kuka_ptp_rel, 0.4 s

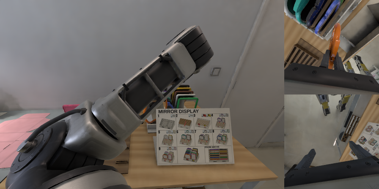R joints 127 37 -90 113 -54 98 -101, 323 -110 405, 0 0 -100, 0 100 0, 110. L joints 121 -5 118 78 53 76 -65, 461 447 289, -1 -1 -100, -8 -100 1, 15. Torso joints 477. Base. Head 55 25. Camera 92 76 563, 52 74 -42, 82 -57 0

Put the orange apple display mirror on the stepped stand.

R: PTP_REL {A1 0.05, A2 0.05, A3 0.03, A4 0.10, A5 0.04, A6 -0.01, A7 0.06}
L: PTP_REL {A1 -8.63, A2 7.39, A3 4.66, A4 -21.30, A5 -1.68, A6 1.74, A7 -9.56}
L: GRIP(0.0)
